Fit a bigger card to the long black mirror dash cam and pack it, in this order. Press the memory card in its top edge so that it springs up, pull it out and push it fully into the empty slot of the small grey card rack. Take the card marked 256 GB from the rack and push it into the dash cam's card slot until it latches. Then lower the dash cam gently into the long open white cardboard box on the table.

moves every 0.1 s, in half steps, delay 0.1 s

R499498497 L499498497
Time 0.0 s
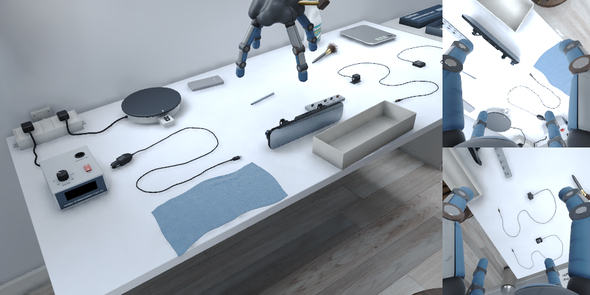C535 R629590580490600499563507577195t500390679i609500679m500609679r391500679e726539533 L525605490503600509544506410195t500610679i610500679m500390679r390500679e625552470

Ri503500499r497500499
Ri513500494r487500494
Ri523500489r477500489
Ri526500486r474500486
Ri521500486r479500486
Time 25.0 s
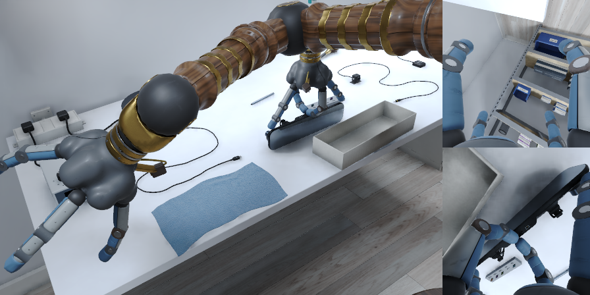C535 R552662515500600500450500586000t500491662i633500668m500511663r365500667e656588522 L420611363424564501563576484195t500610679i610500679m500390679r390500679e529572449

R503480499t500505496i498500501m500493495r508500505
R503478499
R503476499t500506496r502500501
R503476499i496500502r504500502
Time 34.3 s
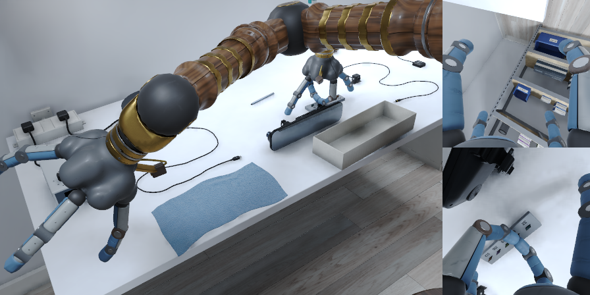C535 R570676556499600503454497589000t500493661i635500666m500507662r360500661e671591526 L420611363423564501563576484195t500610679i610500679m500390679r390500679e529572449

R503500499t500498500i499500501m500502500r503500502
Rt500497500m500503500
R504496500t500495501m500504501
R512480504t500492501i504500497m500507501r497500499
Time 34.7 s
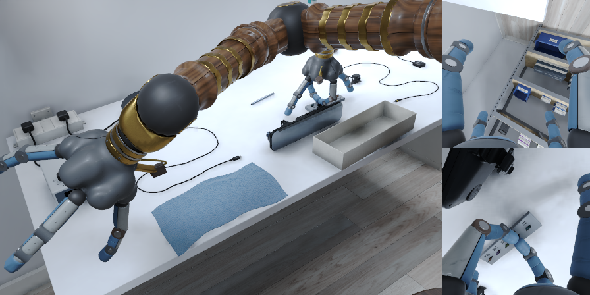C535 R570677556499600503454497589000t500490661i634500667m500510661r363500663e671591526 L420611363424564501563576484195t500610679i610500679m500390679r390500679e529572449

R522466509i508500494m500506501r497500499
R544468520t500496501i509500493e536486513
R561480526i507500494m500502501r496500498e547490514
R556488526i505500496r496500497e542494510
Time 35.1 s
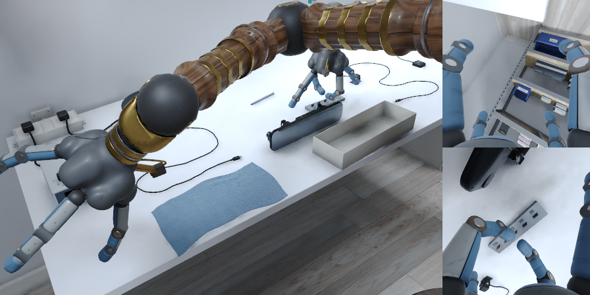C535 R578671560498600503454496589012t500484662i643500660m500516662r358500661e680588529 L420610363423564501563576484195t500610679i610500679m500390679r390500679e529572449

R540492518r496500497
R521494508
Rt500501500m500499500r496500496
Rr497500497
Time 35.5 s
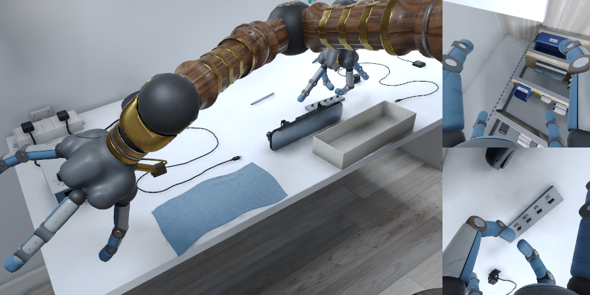C535 R584670562498600503454497589012t500484663i646500658m500516663r356500659e685588529 L420610363423564501563576484195t500610679i610500679m500390679r390500679e529572449

hold
Rr497500497
hold
R503502499
R498514499
R496524500
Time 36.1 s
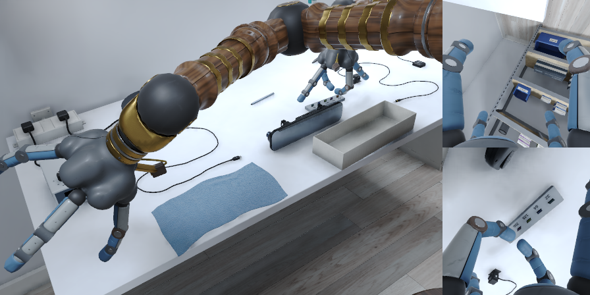C535 R584671562499600503454497589011t500485663i646500658m500515663r356500660e684589529 L420610363423564501563576484195t500610679i610500679m500390679r390500679e529572449

R496522500
R500516500
R501512498
R502510496
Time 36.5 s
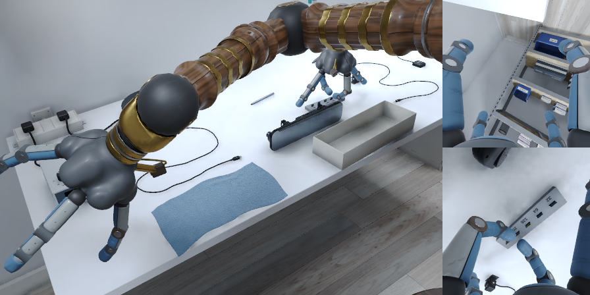C535 R583675562499600503454497589011t500485663i646500658m500515663r356500660e682591528 L420611363423564501563576484195t500610679i610500679m500390679r390500679e529572449

R501508498
R502506501
R503504499
hold
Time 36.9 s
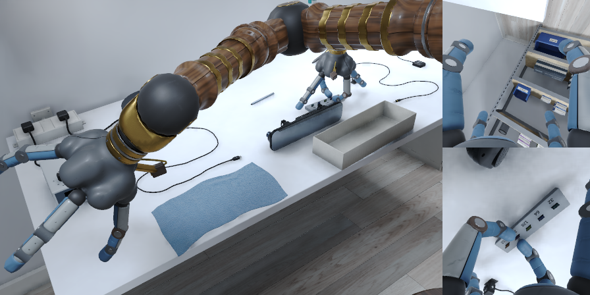C535 R582677562499600503454497589011t500485663i646500658m500515663r356500660e682592528 L420610363423564501563576484195t500610679i610500679m500390679r390500679e529572449

hold
hold
Rt500504500m500496500r498500498
Rm500495500
Rt500505500m500495500
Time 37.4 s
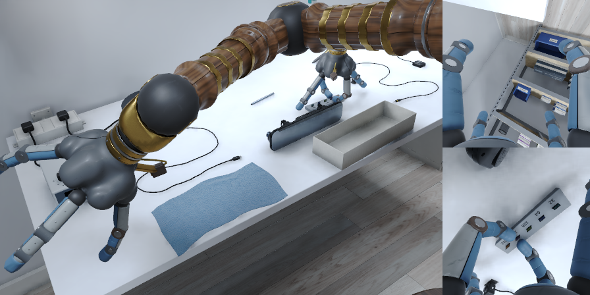C535 R583678562499600503454497589007t500487663i646500658m500514663r357500660e682592528 L420610363423564501563576484195t500610679i610500679m500390679r390500679e529572449

Rt500504500m500495500r497500497
Rt500504500m500495500
Rt500501500m500498499
Rt500502497i498500502m500495495r498500498
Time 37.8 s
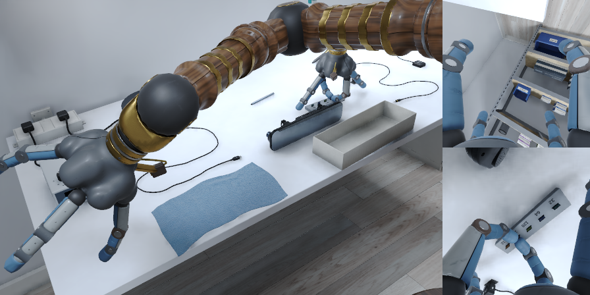C535 R583677562499600503454497589000t500491663i646500658m500509664r358500661e682592528 L420610363423564501563576484195t500610679i610500679m500390679r390500679e529572449

Rt500505495i494500505m500492492r502500502
Ri490500508m500491493r506500505
Rr508500506
R503500499i492500506r508500506
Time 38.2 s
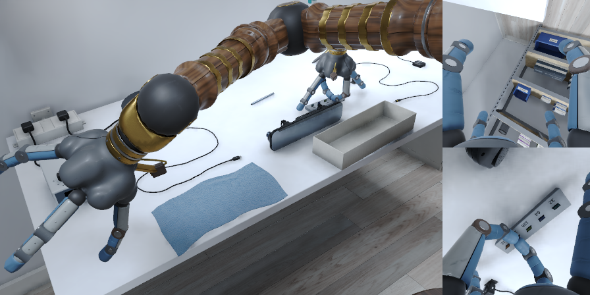C535 R583678562499600503454497589000t500492661i638500664m500507661r362500665e682592528 L420610363423564501563576484195t500610679i610500679m500390679r390500679e529572449

Ri492500506r506500504
Ri492500505r505500503
Rt500505497i492500505r504500503
Rr506500503
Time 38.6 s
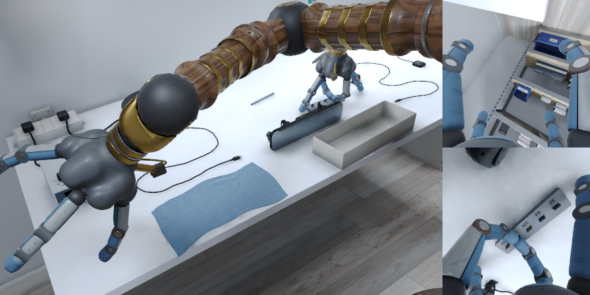C535 R583678562499600503454497589000t500492661i629500671m500507662r370500670e682592528 L420610363423564501563576484195t500610679i610500679m500390679r390500679e529572449

R501494498i494500503
R501492498t500505496i495500503r500500499
R503490499
R503490499i496500502r492500495
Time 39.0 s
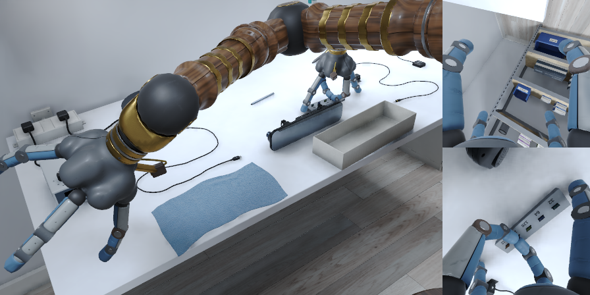C535 R582677562499600503454497589000t500492662i622500674m500507662r379500676e682592528 L420610363423564501563576484195t500610679i610500679m500390679r390500679e529572449

R503488499i498500501
R503486499
R503484499i499500500
R501482498
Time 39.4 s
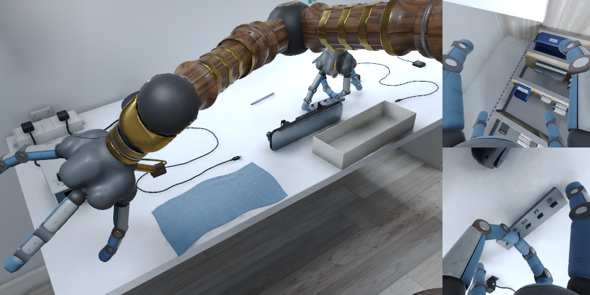C535 R583674562498600503454497589000t500492662i620500676m500508662r376500674e683591528 L420610363423564501563576484195t500610679i610500679m500390679r390500679e529572449

R504478497e496486504
R504480497i497500501
R503488499
hold
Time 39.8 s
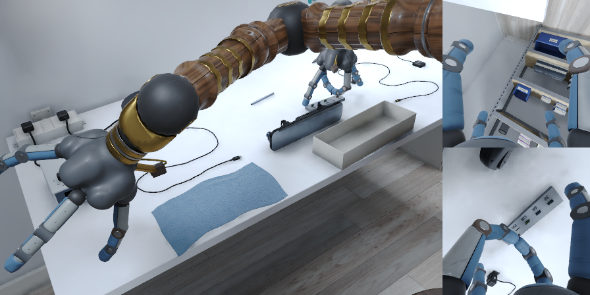C535 R583671562499600503454497589000t500492662i617500676m500508662r376500674e683588529 L420610363423564501563576484195t500610679i610500679m500390679r390500679e529572449

hold
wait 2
Ri502500498m500493495r497500498
Ri503500498
Ri505500497
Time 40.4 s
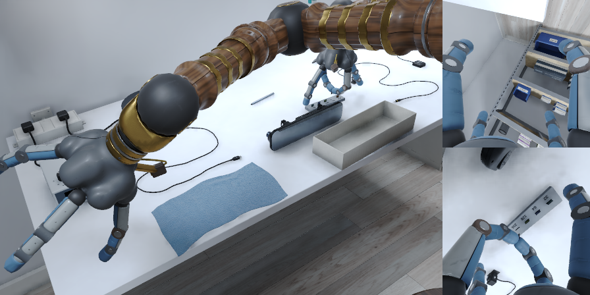C535 R583670562499600503454497589000t500492662i617500676m500508662r376500674e683588529 L420610363423564501563576484195t500610679i610500679m500390679r390500679e529572449

Ri506500497r497500498
Ri506500497
Ri506500497
Ri505500497r497500498
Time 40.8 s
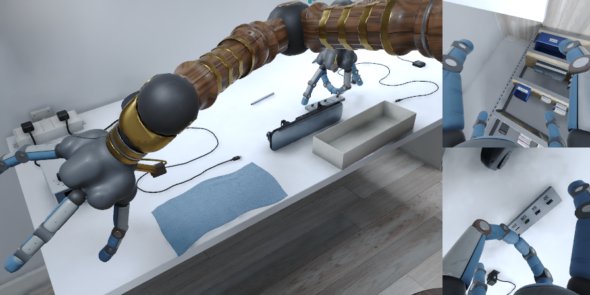C535 R583671562499600503454497589000t500492662i624500672m500508662r377500675e683588529 L420610363423564501563576484195t500610679i610500679m500390679r390500679e529572449

hold
hold
R496476489502500501500
R490454479504500502500
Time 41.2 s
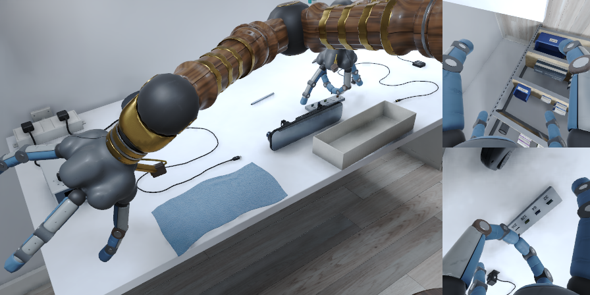C535 R582669561498600503454496589000t500492662i627500670m500508662r377500675e684588529 L420610363423564501563576484195t500610679i610500679m500390679r390500679e529572449

R485438472504500502500
R479434465504500502500e489472508
R470442452502498501500e479474505
R464458442e467484499
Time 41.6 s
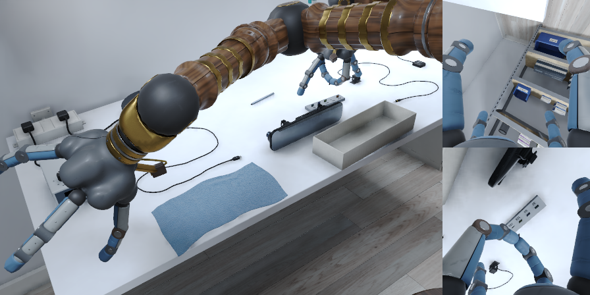C535 R577656554497600506453493588000t500492662i627500670m500508662r377500675e682583531 L420610363423564501563576484195t500610679i610500679m500390679r390500679e529572449

R459476435498498499500e456494494
R458488432496496498500e453498490
R457494429495496497500e446502487
R457496429495498497500e445504484
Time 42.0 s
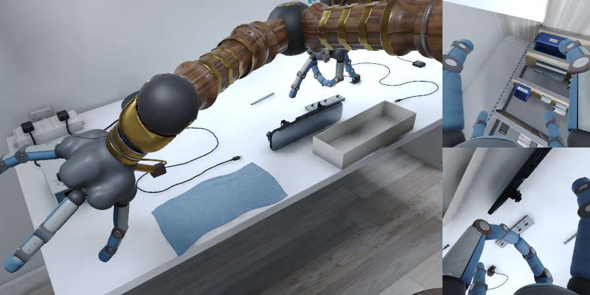C535 R567652539498600504451495587000t500492662i627500670m500508662r377500675e673582530 L420610363423564501563576484195t500610679i610500679m500390679r390500679e529572449

R457498429495498497500e448504483
R456498431494496499500e446504482
R458504432e447508480
R460512436496498498500e451508478
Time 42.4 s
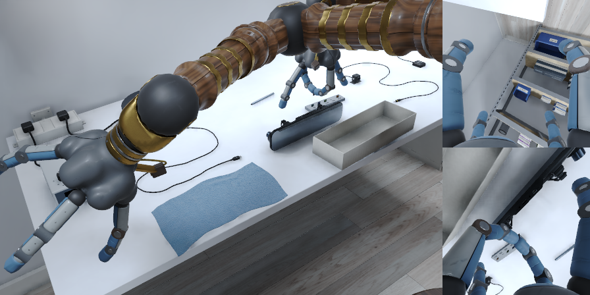C535 R557653524500600501450499586000t500492662i627500670m500508662r377500675e662583526 L420611363423564501563576484195t500610679i610500679m500390679r390500679e529572449

R469516449
R481514466
R493508483
hold
